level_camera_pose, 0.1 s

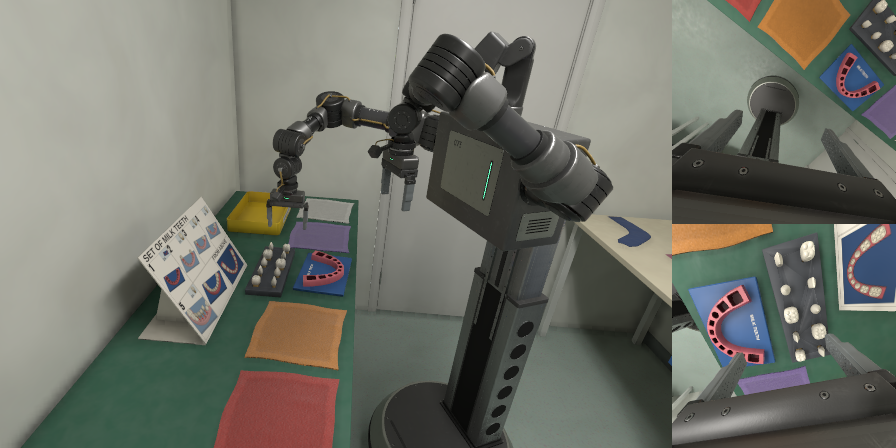R -135 596 1243, 0 100 0, -100 0 8, 110. L 177 375 978, 0 100 0, -33 0 94, 110. Base. Camera 1588, 2 43 90, 100 -6 0
R466649561500600500400500508110 L544594495500600500467500594110 B500500500

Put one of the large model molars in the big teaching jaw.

R466651561500600500400500508103
